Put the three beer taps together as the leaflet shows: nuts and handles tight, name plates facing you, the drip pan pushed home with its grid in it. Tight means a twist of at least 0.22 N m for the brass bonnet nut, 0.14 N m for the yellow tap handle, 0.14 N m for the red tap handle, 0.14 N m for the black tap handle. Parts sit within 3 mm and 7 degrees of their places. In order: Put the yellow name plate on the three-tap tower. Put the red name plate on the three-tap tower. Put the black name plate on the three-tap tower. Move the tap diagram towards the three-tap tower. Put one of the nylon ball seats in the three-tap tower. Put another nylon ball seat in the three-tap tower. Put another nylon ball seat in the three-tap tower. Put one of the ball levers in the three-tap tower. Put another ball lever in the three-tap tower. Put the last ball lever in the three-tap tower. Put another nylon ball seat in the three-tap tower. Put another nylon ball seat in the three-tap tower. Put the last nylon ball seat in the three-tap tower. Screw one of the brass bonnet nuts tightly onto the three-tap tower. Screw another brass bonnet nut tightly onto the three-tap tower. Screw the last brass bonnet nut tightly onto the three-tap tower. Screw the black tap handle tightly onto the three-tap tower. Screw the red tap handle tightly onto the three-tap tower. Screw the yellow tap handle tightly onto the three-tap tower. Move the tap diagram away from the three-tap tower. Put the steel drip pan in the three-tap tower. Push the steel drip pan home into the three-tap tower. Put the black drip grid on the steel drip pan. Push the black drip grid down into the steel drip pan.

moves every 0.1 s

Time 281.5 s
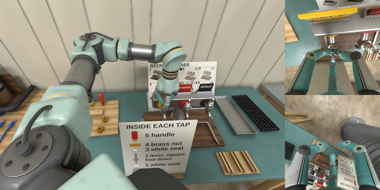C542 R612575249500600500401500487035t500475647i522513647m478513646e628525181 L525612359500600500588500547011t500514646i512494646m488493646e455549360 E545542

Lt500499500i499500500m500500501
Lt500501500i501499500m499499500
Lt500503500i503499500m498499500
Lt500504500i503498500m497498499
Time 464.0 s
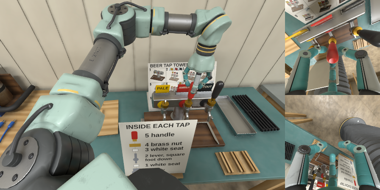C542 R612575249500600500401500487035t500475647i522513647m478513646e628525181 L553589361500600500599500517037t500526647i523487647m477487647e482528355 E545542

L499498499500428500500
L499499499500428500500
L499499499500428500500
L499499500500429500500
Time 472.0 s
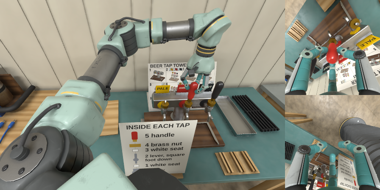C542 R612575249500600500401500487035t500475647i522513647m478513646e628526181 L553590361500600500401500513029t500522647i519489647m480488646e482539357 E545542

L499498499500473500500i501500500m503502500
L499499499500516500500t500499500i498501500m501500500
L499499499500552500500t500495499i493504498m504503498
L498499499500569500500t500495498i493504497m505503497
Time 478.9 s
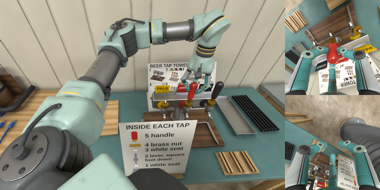C542 R612575249500600500401500487035t500475647i522513647m478513646e628526181 L553590361500600500400500496026t500521646i518490646m481489646e482539357 E545542

L499498500500563500500t500489496i487507494m513508494
L499498500500569500500i489507494m513507494
L499498500500570499500
L499498500500570499500t500489495i487508493m514507493
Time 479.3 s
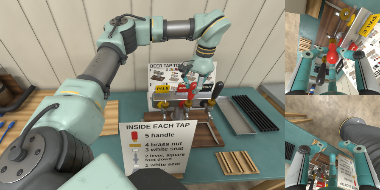C542 R612575249500600500401500487035t500475647i522513647m478513646e628526181 L553590361500600500423500564025t500521646i518490646m482489646e482536357 E545542

L499498499500570499500t500488494i485509492m515509492
L499498499500571500500t500486494i483510491m517510491
L500498499500571500500t500486494i482510490m518511490
L500498499500571500500i483510490
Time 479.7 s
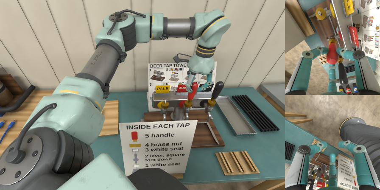C542 R612575249500600500401500487035t500475647i522513647m478513646e628526181 L553590361500600500488500599025t500520646i517490646m482489646e482533356 E545542

L500498499500570500500m518510490
L499498499500570499500
L499498499500570499500
L499498499500571499500
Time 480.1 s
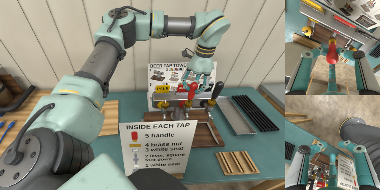C542 R612575249500600500401500487035t500475647i522513647m478513646e628526181 L553590361500600500560500580025t500520646i517490646m482489646e482531355 E545542

L499498499500571500500
L499498498501571500500
L499498498500570500500
L499498498500570500500t500491496i489507494m513506494
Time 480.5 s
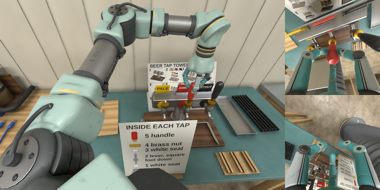C542 R611575249500600500401500487035t500475647i522513647m478513646e628526181 L553590361500600500599500516025t500520646i516488646m481491646e482529355 E545542

L499498498500571500500t500489496i488510494m516506493
L499498499500571500500t500488494i488513492m519504491
L499498499500571500500t500486493i487518491m522502490
L499498500500571500500i489521490m521500491
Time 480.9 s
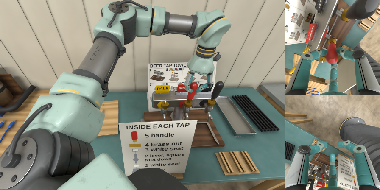C542 R611575249500600500401500487035t500475647i522513647m478513646e628526181 L553591361499600500582500443024t500520646i513482645m482495645e482527354 E545542

L499498500500567500500i490523490m521499491
L500498501500550499500i493526491m520496492
L501497501500530499500i494528491m519496493
hold
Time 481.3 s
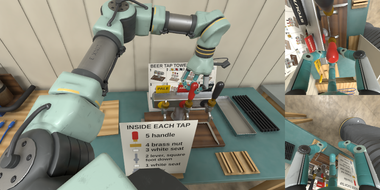C542 R612575249500600500401500487035t500475647i522513647m478513646e628526181 L553591361500600500544500410023t500522646i509483644m488489644e483526354 E545542

Lt499484493i497527491m513501494
Lt499483493i498526492m508506496
hold
Lt500491496i497510496m503504498
Lt500500499i500499500m501500500
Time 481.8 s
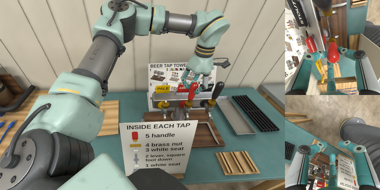C542 R612575249500600500401500487035t500475647i522513647m478513646e628526181 L553591361500600499542499409023t500523647i508483644m490486644e483526354 E545542

Lt500501500i501499500m499499500
Lt500503500i503500500m499499499
Lt500504500i504500500m499499499
Lt500504500i509499501m495499500
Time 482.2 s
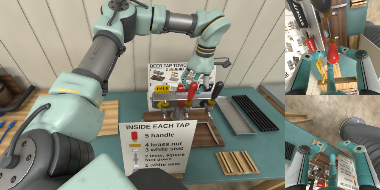C542 R612575249500600500401500487035t500475647i522513647m478513646e628526181 L553590361500600500541500409031t500527646i511481644m485483645e482525354 E545542

Lt500502500i512501502m493500501
Li512504502m492500501
L498492499i507505501m493503501
L498480499
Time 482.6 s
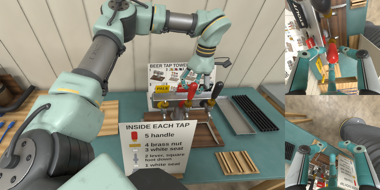C542 R612575249500600500401500487035t500475647i522513647m478513646e628526181 L553589361500600500541500409039t500528647i523485646m477484646e482525354 E545542

L496468500500498500500t500503500i504500500m495501501
L492460502500497500500
L480462505500492500500
L464471510500485500500
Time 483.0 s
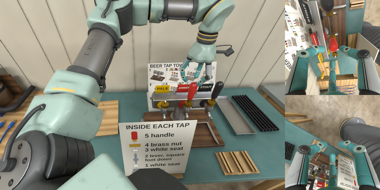C542 R611575249500600500401500487035t500475647i522513647m478513646e628526181 L550578362500600500546500411045t500531647i526484646m474485647e480519352 E545542

L448483516500478500500
L436494520500473500500
L430503522500470500500
L428509522500469500500
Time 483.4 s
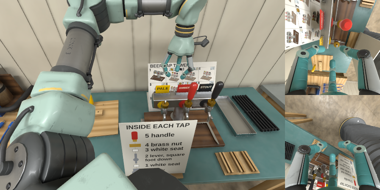C542 R612575249500600500401500487035t500475647i522513647m478513646e628526181 L531576368500600500569500428046t500531647i526484646m473485647e464519353 E545542

L428514521500469500500
L429516521500469501500
L430518521500469501500
L431520521500468501500
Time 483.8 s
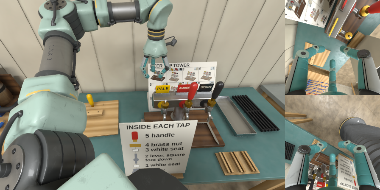C542 R612575249500600500401500487035t500475647i522513647m478513646e628526181 L509582375500600500589500455046t500531647i526484646m473485647e444525353 E545542

L431521521500468500500
L431523520500468500500
L431523520500469500500
L431524520500469501500
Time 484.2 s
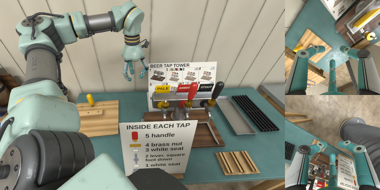C542 R612575249500600500401500487035t500475647i522513647m478513646e628526181 L487589382501600500599499488046t500531647i526484646m473485647e426534349 E545542

L432525520500469501500
L433526520500469501500
L434527520500469501500
L434528519500469500500
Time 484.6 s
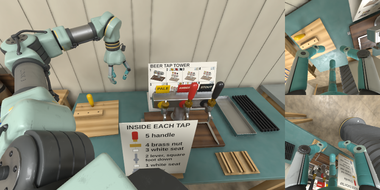C542 R612575249500600500401500487035t500475647i522513647m478513646e628526181 L469597388500600500598500518046t500531647i526484646m473485647e413545344 E545542

L434528519500469500500
L434529519500469500500
L434530519500469501500
L435532519501469501500
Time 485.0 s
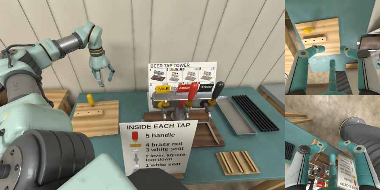C542 R612575249500600500401500487035t500475647i522513647m478513646e628526181 L445608395501600499584500554046t500531647i526484646m473485647e405553338 E545542

L435534519501469501500
L437535519501469501500
L440537517500471501500
L444540516500475501500
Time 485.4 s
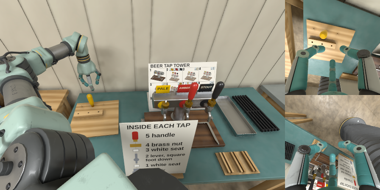C542 R612575249500600500401500487035t500475647i522513647m478513646e629526181 L428618401500600499565500576046t500531647i526484646m473485647e402557335 E545542

L456540512501482501500
L471538508501489501500
L485529503
L494516500501498500500
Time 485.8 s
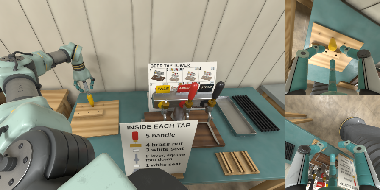C542 R612575249500600500401500487035t500475647i522513647m478513646e629526181 L416632404500600499552501586046t500531647i527484646m473485647e404557336 E545542

L498506499
hold
hold
hold
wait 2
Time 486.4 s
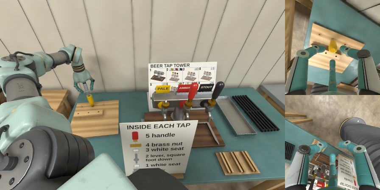C542 R612575249500600500401500487035t500475647i522513647m478513646e629526181 L416633404500600500551500586046t500531647i527484646m473485647e404557337 E545542

L501498498
L502497497
L502497497
hold
hold
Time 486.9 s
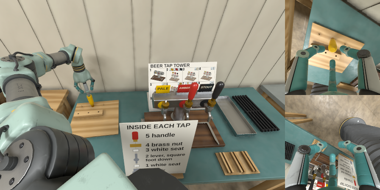C542 R612575249500600500401500487035t500475647i522513647m478513646e629526181 L416633404500600500551500586046t500531647i527484646m473485647e403557336 E545542

L501507498
L501516498
L500523498
L500524499t500496500i497502500m504502500
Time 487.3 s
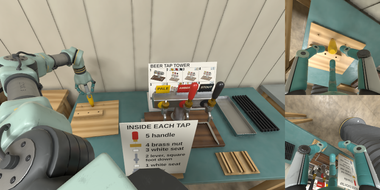C542 R612575249500600500401500487035t500475647i522513647m478513646e629526181 L417637404500600500552500586046t500531647i527484646m473485647e404557337 E545542

L500522499t500495500i496503500
L500519499t500495500m505503500
L500513498t500495500i496503500m505503500
L500506498t500495500i496502500m505503500
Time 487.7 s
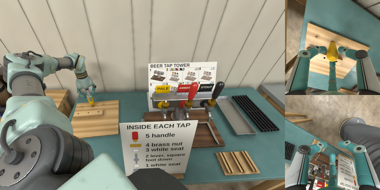C542 R612575249500600500401500487035t500475647i522513647m478513646e628526181 L417644404500600500552500586035t500525647i523487646m478487647e407557340 E545542

Lt500495500i496502500m505503500
Lt500495500i496502500m505503500
Lt500499500i496502500m501500500
Lt500497499i496502499m504502498
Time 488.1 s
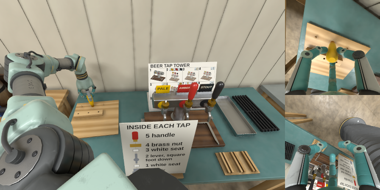C542 R612575249500600500401500487035t500475647i522513647m478513646e628526181 L417644404500600500552500586028t500522647i520488647m481489647e407557340 E545542

Lt500494497i493505496m509505495
Lt500493497i492505496m510506495
Lt500495498i494504497m508504497
Lt500495498m507504497
L501491498
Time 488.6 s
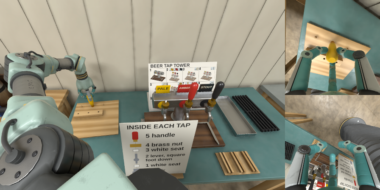C542 R612575249500600500401500487035t500475647i522513647m478513646e629526181 L417645404500600500552500586026t500521646i519489646m482490646e407557340 E545542

L501479498i493503497
L507465496500496500500
L518455491500488500500
L531450485500479500500
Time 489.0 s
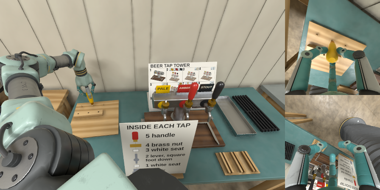C542 R612575249500600500401500487035t500475647i522513647m478513646e629526181 L418637403500600500548500588026t500521646i519489646m482490646e404557337 E545542

L542450481500472500500t500494497i492504496m508505496
L550451478500467500500t500493497i491505496m509505496
L554454476500465500500i491506496m510506496
L557456475500464500500m510506495
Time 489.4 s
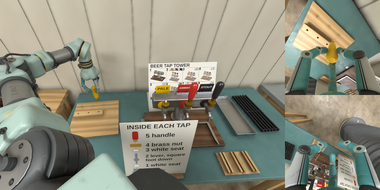C542 R612575249500600500401500487035t500475647i522513647m478513646e629526181 L433622397500600500518500598026t500521646i519489646m482490646e401558334 E545542

L558458474500463500500t500493497
L559459474499463500500
L560460474499463500500
L560461473499463500500
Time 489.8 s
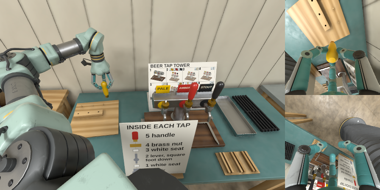C542 R612575249500600500401500487035t500475647i522513647m478513646e628526181 L451609390500600500478500598026t500521646i519489646m482490646e404554337 E545542

L560462473500463500500
L561463473500463500500
L561463473500464500500
L561464472499464500500
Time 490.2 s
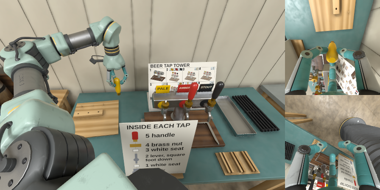C542 R612575249500600500401500487035t500475647i522513647m478513646e628526181 L471598382500600501442499581026t500521646i519489646m482490646e412548343 E545542

L561465472499464499500
L562465472500463499500
L562466472500463499500
L563467472500463500500
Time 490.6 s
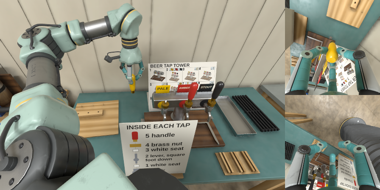C542 R612575249500600500401500487035t500475647i522513647m478513646e628526181 L488589375500600500418500557026t500521646i519489646m482490646e425541350 E545542

L563468472500463500500
L563469472500463500500
L563470472500463499500
L560474474500468499500
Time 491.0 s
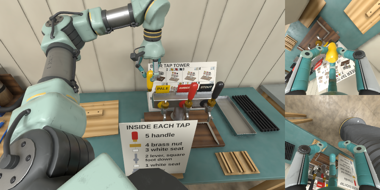C542 R612575249500600500401500487035t500475647i522513647m478513646e628526181 L510578366499600500401499515026t500521646i519489646m482490646e442535355 E545542

L553481476500476499500t500492497i490505496m509505496
L540492482500486499500
L524505488
L510512494
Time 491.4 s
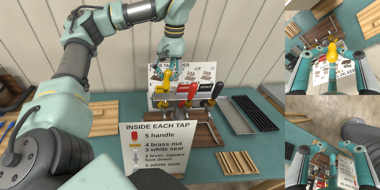C542 R612575249500600500401500487035t500475647i522513647m478513646e628526181 L524574360500600500400500494026t500521646i519489646m482490646e456532357 E545542

L502510497
hold
L499501499
hold
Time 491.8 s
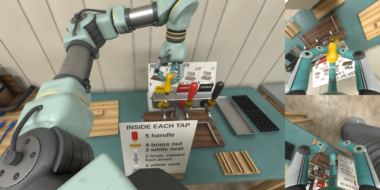C542 R612575249500600500401500487035t500475647i522513647m478513646e628526181 L525577359500600500400500493026t500521646i519489646m482490646e457534358 E545542

hold
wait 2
L498499500
hold
L498499500
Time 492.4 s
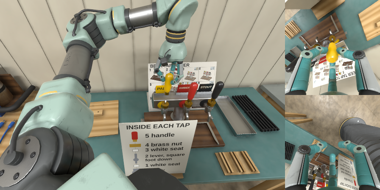C542 R612575249500600500401500487035t500475647i522513647m478513646e628526181 L525577360500600500400500493026t500521646i519489646m482490646e456534358 E545542

hold
hold
L499507499
L500516498
L500521498
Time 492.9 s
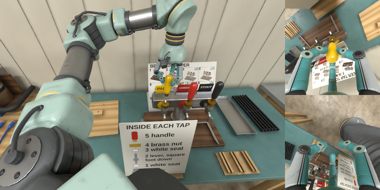C542 R612575249500600500401500487035t500475647i522513647m478513646e628526181 L525579360500600500400500493026t500521646i519489646m482490646e456535358 E545542

L500520499
L499516499
L499513499
L499509498
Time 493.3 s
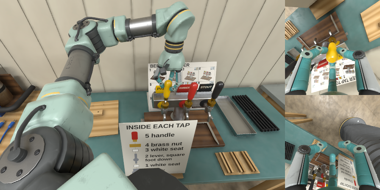C542 R612575249500600500401500487035t500475647i522513647m478513646e628526181 L525586359500600500400500493026t500521646i519489646m482490646e456539359 E545542

hold
hold
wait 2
L499501499
L499504499500503500500
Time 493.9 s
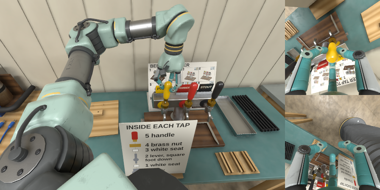C542 R612575249500600500401500487035t500475647i522513647m478513646e628526181 L525587359500600500400500493026t500521646i519489646m482490646e455540359 E545542

L499504499500522500500
L499503499500544500500e502493499
L500500499500562500500
L499499499500570500500
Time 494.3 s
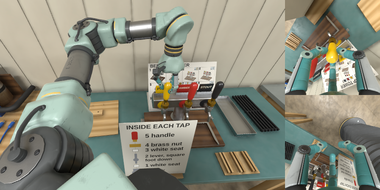C542 R612575249500600500401500487035t500475647i522513647m478513646e628526181 L525589359500600500402500520026t500520646i518489646m482490646e455539358 E545542

L499499499500572500500
L499499499500573500500
L499499499500574500500
L499499499500574500500
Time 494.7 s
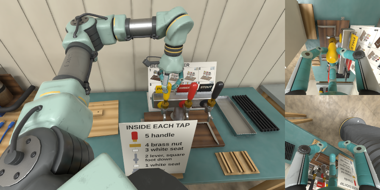C542 R612575249500600500401500487035t500475647i522513647m478513646e628526181 L525589360500600500453500588026t500520646i518488646m481490646e455536358 E545542

L499499499501574500500
L499499499501574500500
L499499499501574500500
L499499499500574500500
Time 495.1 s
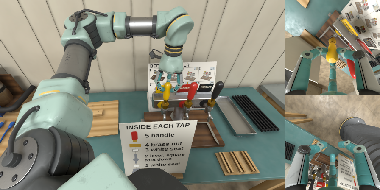C542 R612575249500600500401500487035t500475647i522513647m478513646e628526181 L525589360500600500531500595026t500520646i518488646m481490646e455533357 E545542

L499499499500574500500i492507496m511504496
L499499499500574500500
L499499499500574500500e502489497
L498499499500574500500
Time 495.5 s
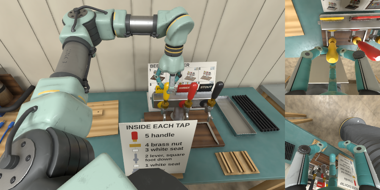C542 R612575249500600500401500487035t500475647i522513647m478513646e628526181 L525589359500600500590500544026t500521646i518489646m482490646e455531357 E545542

L498499500500574500500
L499499500500574500500
L499499500500574500500
L499499500500574500500
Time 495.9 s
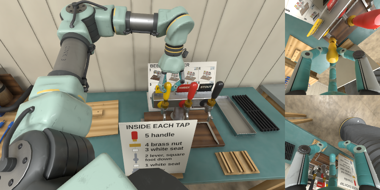C542 R612575249500600500401500487035t500475647i522513647m478513646e628526181 L525588360500600500597500475026t500521646i518489646m482490646e455527356 E545542

L499499500500574499500
L499499500500574499500
L499499499500574499500
L499499500500574500500
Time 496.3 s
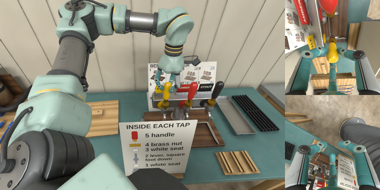C542 R612575249500600500401500487035t500475647i522513647m478513646e628526181 L525588360500600500541500409026t500521646i519489646m482490646e455526355 E545542

L499499499500574500500
L499499499500574500500
L499499499500574500500
L499499499500570500500
